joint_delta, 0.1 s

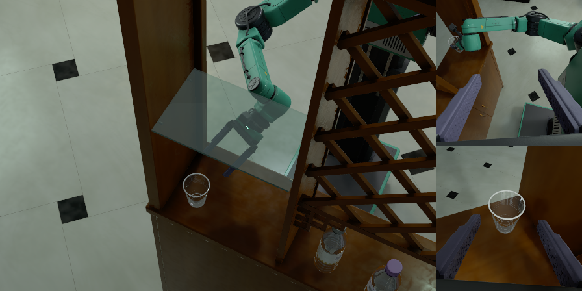R joints 60 39 -52 84 -164 76 61, 662 -249 137, 74 -37 -56, -45 -89 0, 80. L joints 111 53 -44 106 -52 92 7, 263 48 497, 24 -72 -65, -95 -32 1, 80. Torso joints 864. Camera 1507 164 1695, -48 -24 -84, -46 89 1

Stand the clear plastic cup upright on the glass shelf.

R503495472471497471519498 L498502500502500499499500 T501
